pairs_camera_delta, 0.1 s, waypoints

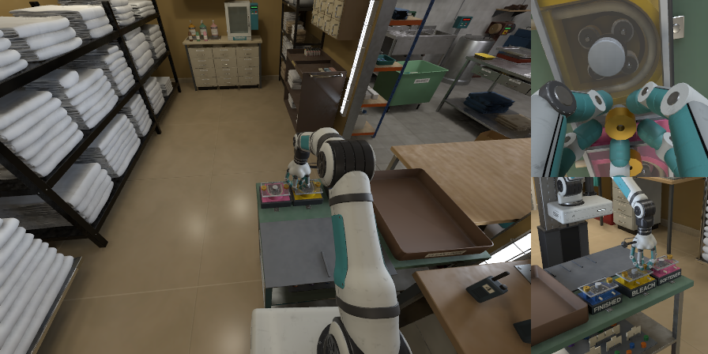R 153 37 1006, 0 72 69, -85 37 -38, 31, tips 0 -23 147, 22 -7 147, 14 19 146, -14 19 147, -22 -7 147. Base. Camera 1673, 0 -72 -70

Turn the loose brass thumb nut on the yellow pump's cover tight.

position x=+0 y=+1 z=+0 rotation rx=+0.5 ry=-18.6 rz=-18.2 grip=+1 thumb thumb_x=+0 thumb_y=+0 thumb_z=+0 index index_x=+0 index_y=+0 index_z=+0 middle middle_x=+0 middle_y=+0 middle_z=+1 ring ring_x=+0 ring_y=+0 ring_z=+0 little little_x=+0 little_y=+0 little_z=+0 | base forward=+0 left=+0 turn_left=+0.0
